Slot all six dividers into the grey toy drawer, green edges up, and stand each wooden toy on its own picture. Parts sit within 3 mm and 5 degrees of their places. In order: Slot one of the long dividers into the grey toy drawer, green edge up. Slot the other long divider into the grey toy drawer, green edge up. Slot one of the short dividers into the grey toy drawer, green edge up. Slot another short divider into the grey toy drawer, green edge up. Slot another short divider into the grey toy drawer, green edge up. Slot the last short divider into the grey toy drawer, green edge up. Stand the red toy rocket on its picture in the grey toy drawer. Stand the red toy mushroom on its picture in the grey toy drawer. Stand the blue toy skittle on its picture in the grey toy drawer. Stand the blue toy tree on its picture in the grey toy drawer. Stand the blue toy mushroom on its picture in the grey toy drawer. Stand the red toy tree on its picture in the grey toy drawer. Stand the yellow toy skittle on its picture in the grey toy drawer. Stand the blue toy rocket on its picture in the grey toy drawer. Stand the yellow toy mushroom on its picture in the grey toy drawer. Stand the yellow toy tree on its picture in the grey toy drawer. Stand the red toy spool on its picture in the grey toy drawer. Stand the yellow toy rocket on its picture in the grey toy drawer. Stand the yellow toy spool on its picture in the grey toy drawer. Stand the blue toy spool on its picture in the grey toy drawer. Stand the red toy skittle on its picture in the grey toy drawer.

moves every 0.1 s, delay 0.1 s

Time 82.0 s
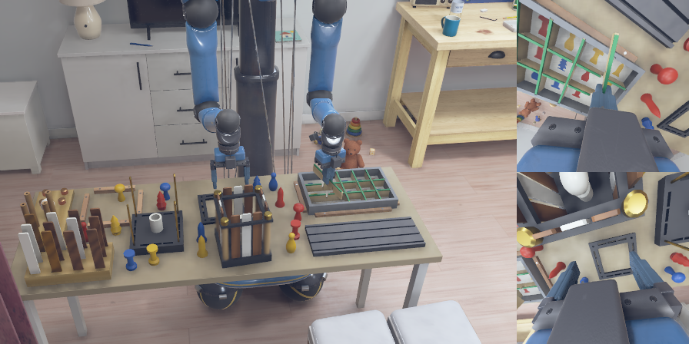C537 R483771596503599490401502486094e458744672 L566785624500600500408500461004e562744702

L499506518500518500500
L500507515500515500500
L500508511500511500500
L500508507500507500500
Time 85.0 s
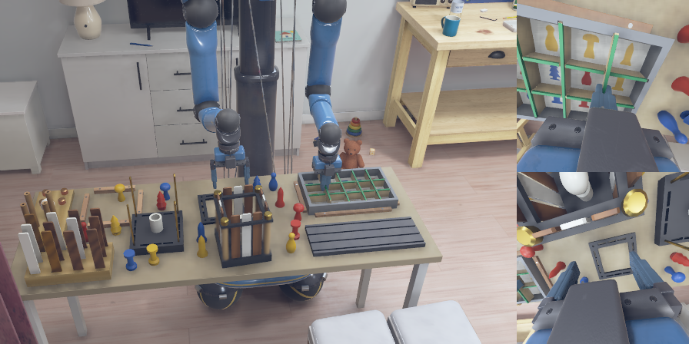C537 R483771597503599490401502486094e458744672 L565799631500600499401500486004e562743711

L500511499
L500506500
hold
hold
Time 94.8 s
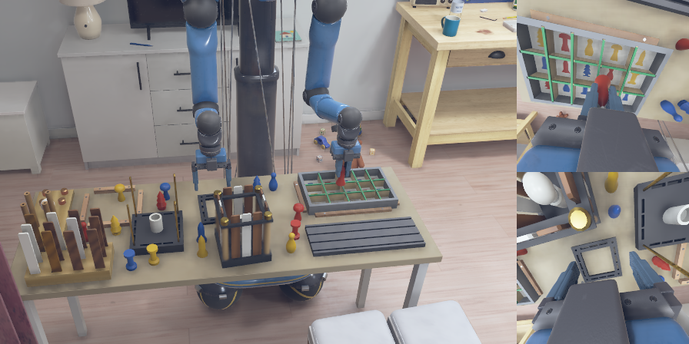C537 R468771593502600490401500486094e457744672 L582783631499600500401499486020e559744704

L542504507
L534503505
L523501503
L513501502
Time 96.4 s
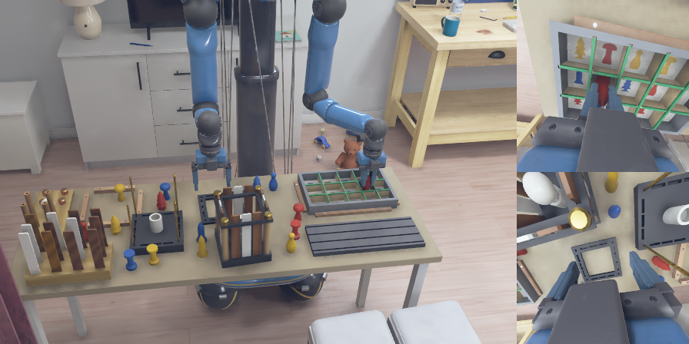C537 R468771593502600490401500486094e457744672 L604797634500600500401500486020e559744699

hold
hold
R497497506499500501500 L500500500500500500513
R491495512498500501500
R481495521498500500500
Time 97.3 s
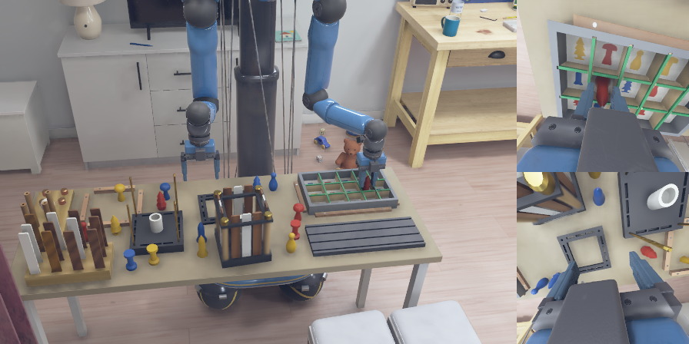C537 R455769605500599488401498486094e456744684 L604797634500600500401500486033e559744699

R451502512501501503500 L500484500
R449502509501500503500 L500475500
R450502507502500503500 L500468500
R456502506 L500473500
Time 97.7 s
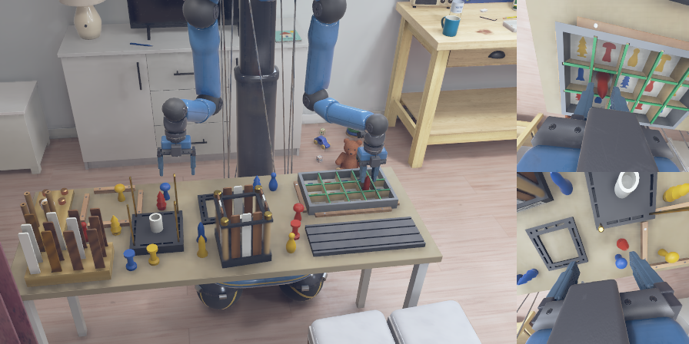C537 R434770611497599489401496486094e459744686 L604790634500600500401500486033e559744699

R464502506501500502500 L500482500
R474501504501500502500 L500490500
R483500503 L500496500
R491500502 L500499500
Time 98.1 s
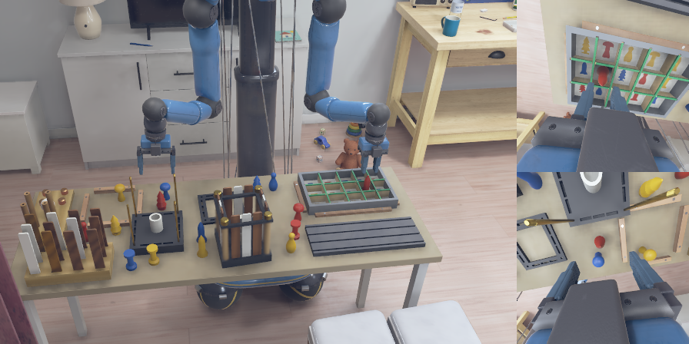C537 R418771613495599491401494486094e458744681 L604781634500600500401500486033e560744697

hold
hold
hold
B499498499
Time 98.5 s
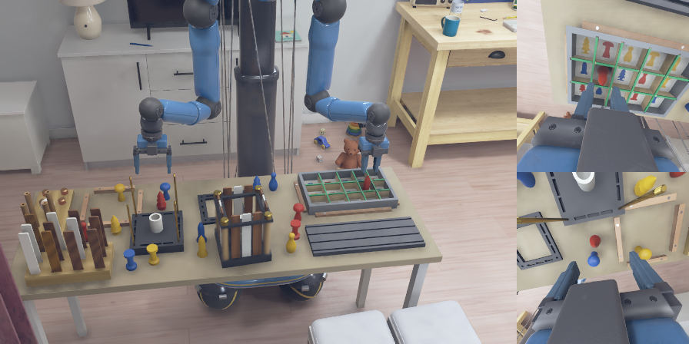C537 R416771613495599491401493486094e458744681 L604781634500600500401500486033e560744697

B497493498
R499500500 B493485496
B490477493
B487470491
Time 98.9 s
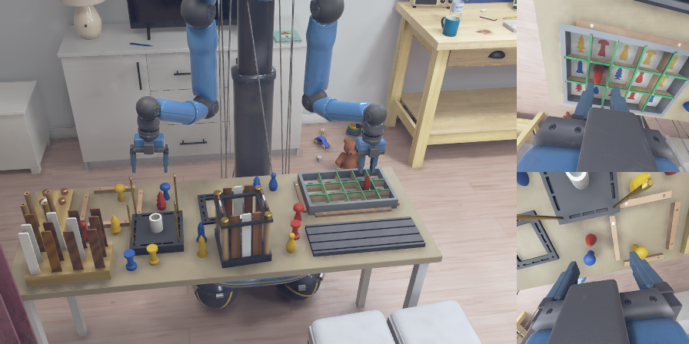C537 R410770616494599491401493487094e452744683 L598782634500600500401500487033e554744698

B484465489
B482461488
B481458487
B481457486
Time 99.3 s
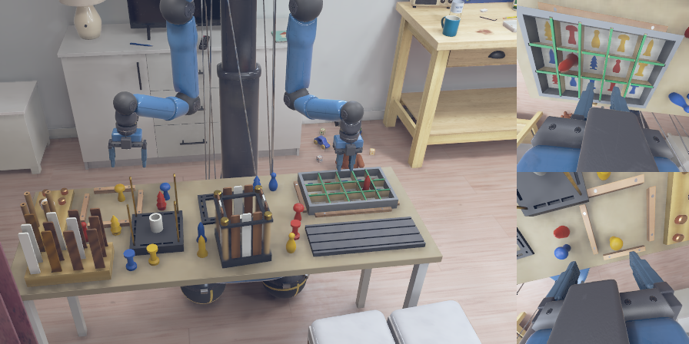C537 R391771624494599491401493490094e438744688 L580781636500600500400500490033e541744700

B480458486
B481460487
B483462488
B485466490
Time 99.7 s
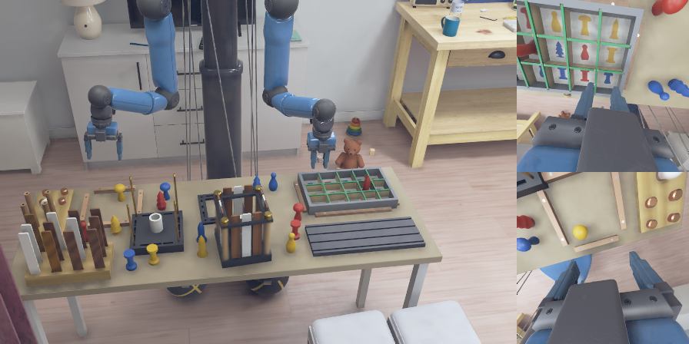C537 R365771636494599491400493495094e413744699 L555781640500600500400500495033e517744706

B487472492
B491479493
B494486495
hold
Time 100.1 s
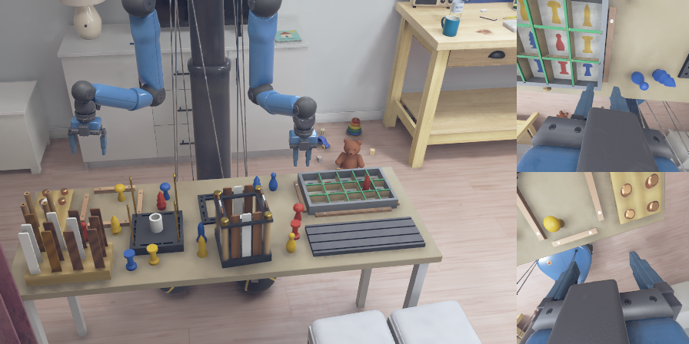C537 R354771642494599491400494497094e404744704 L543781642500600500400500497033e507744709

hold
hold
hold
hold
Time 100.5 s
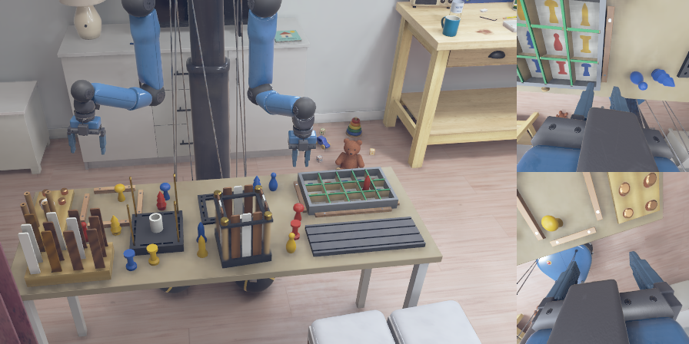C537 R354771642493599492400493497094e403744704 L544781642500600500400500497033e506744709

hold
hold
hold
hold
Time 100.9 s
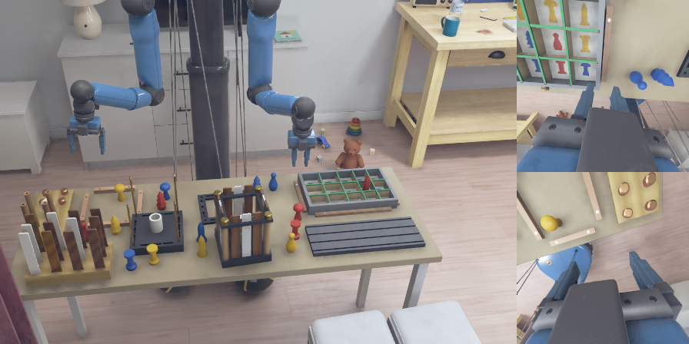C537 R353771642494599492400493497094e403744704 L543781642500600500400500497033e506744709

L500502493500500500520
L499503485
L498504472
L497506461
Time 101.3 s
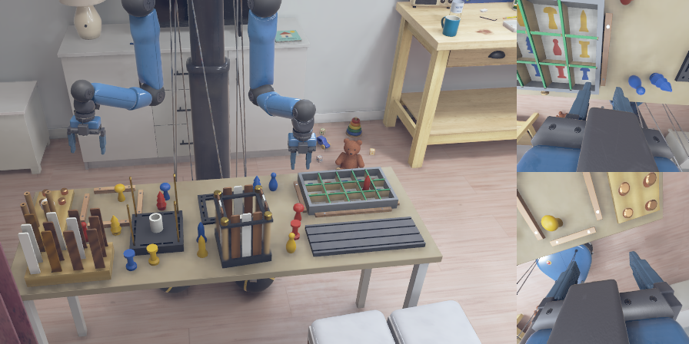C537 R354771642494599492400493497094e403744704 L543782635500600500400500497053e509744704

L497508455
L498508453
L498508452
L497507454
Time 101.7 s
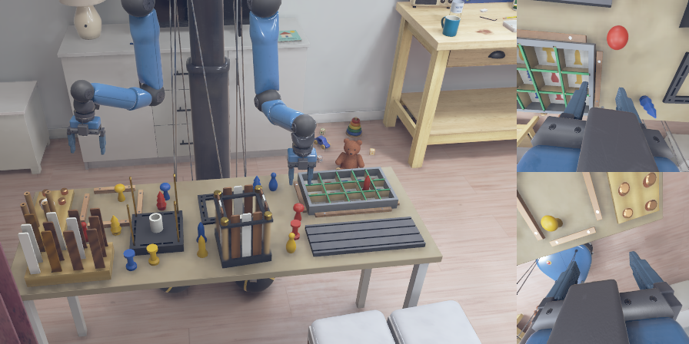C537 R354771642494599492400493497094e403744704 L542786615500600501400500497053e514742688

L497506460
L498505468
L498503478
L499502486
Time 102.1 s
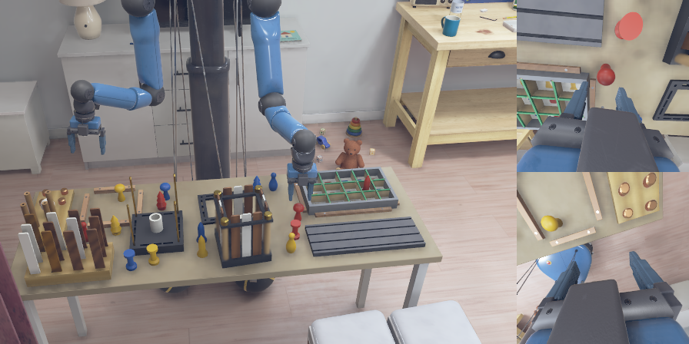C537 R354771642494599492400493497094e403744704 L541788600500600501400500497053e517739676

L500501493
L500500497
hold
hold
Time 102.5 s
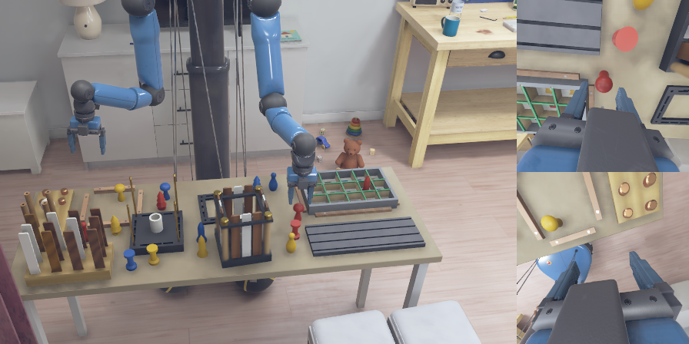C537 R354771642494599492400493497094e403744704 L541789598500600500400500497053e518738674

hold
L500506500
L499514500
L499519500
L500521500
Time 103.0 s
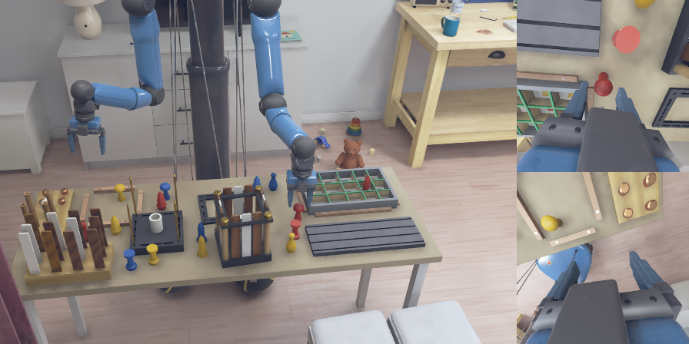C537 R354771642494599492400493497094e403744704 L540793598500600500400500497053e517738674

L500515500
L500507500
L500502500
hold
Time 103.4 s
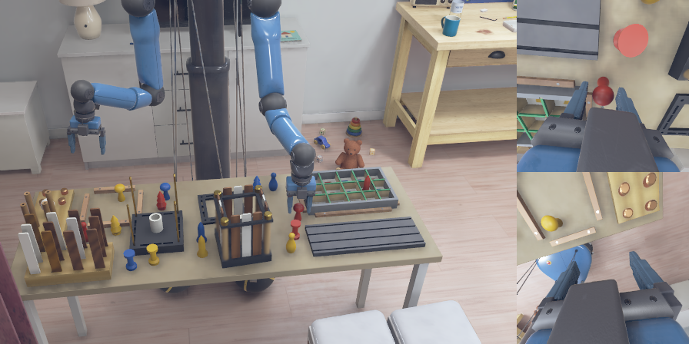C537 R354771642494599492400493497094e403744704 L540799598500600500400500497053e517738674

hold
L500500500500500500460
L500500500500500500460
L500499500500500500460
hold
L500500500500500500460
L500500500500500500490
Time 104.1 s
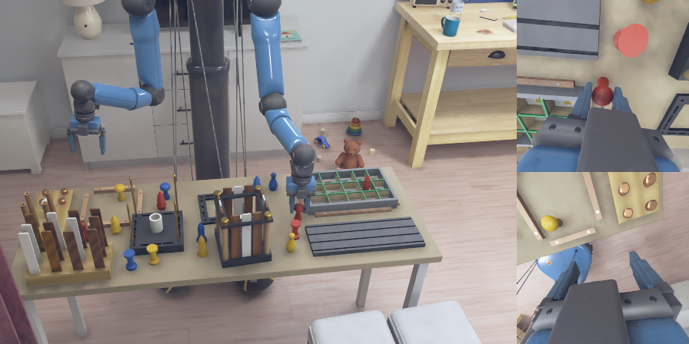C537 R354771642494599492400493497094e403744704 L540798598500600500400500497036e517738674

L500500500500500500490
L500500500500500500490
hold
L500499500
L500494500
L500487500
L501477501
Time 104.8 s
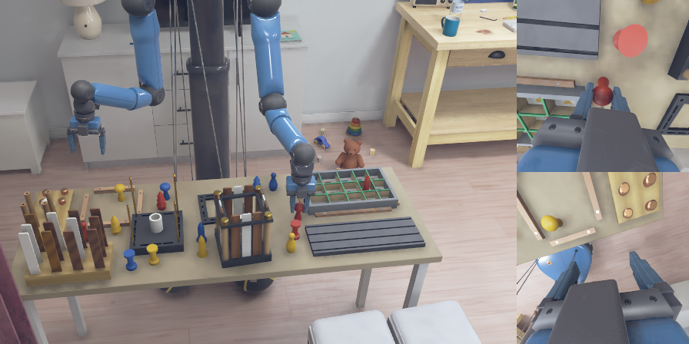C537 R354771642494599492400493497094e403744704 L540797598500600500400500497035e517738674

L502466501
L510467503
L523480508
L537492512
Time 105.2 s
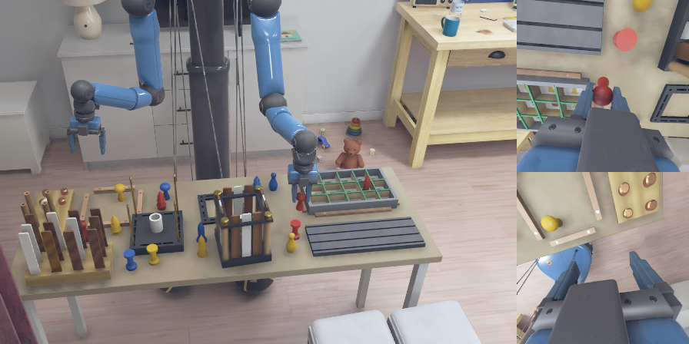C537 R353771642494599492400493497094e403744704 L544784599500600500400500497035e519738674

L546499514
L551501516
L552502517
L552502517
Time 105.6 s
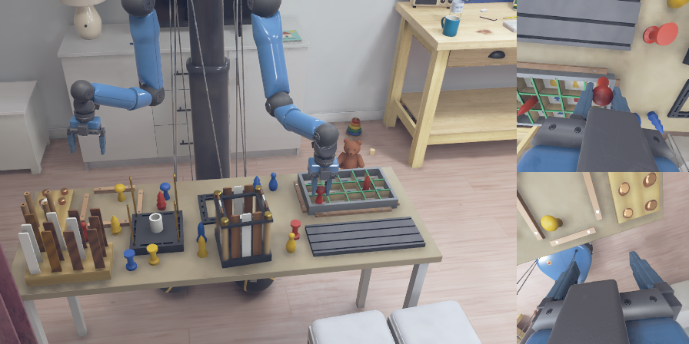C537 R354771642494599492400493497094e403744704 L561783605500600500400500497035e524737674

L551501517
L551501517
L551502517
L549502516
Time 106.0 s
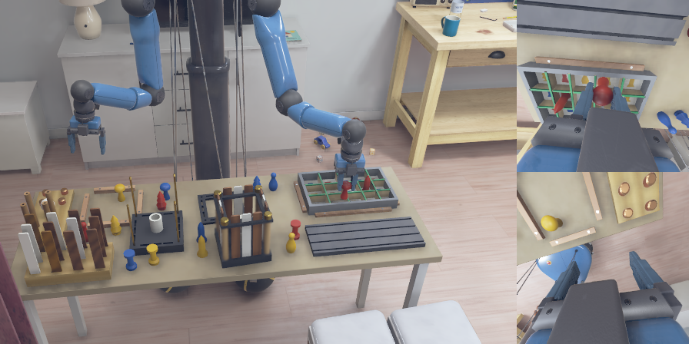C537 R353771642494599492400493497094e403744704 L587784613500600500400500497035e536734674

L544501514
L535500511
L524500508
L514500505
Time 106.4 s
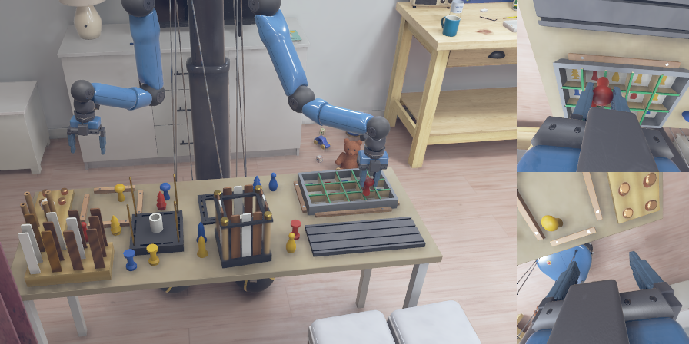C537 R354771642494599492400493497094e403744704 L604785619500600500400500497035e545730672

L507499502
hold
hold
hold
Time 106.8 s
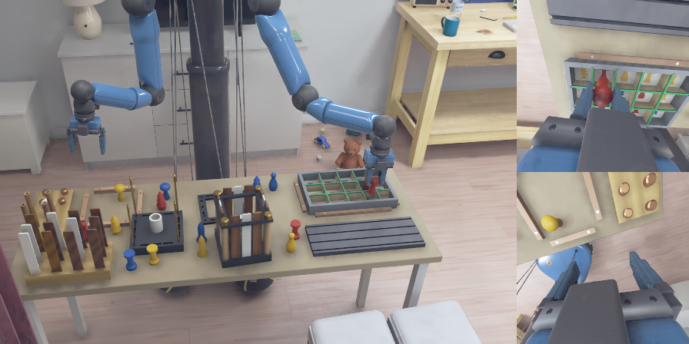C537 R354771642494599492400493497094e403744704 L607785620500600500400500497035e546729672

L500505500
L500511499
L500517499
L500521499
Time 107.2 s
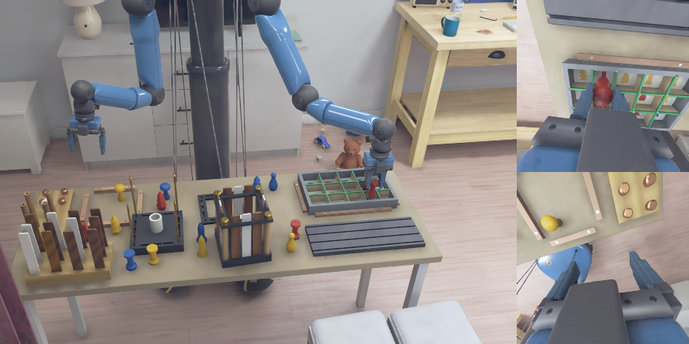C537 R354771642494599492400493497094e403744704 L607790620500600500400500497035e546729672

L500520500
L500515500
L500509500
hold
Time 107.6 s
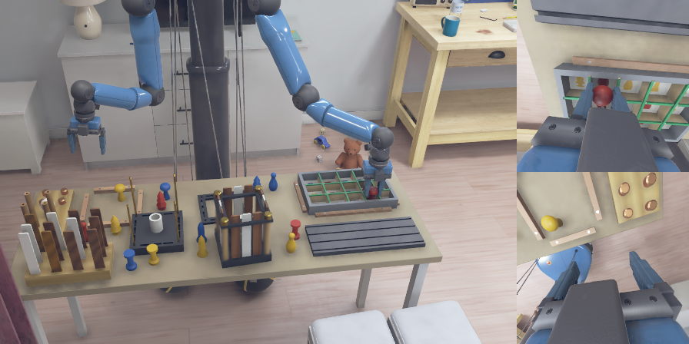C537 R354771642494599492400493497094e403744704 L607797620500600500400500497035e547729672

L500501500
hold
hold
L500501500500500501513
hold
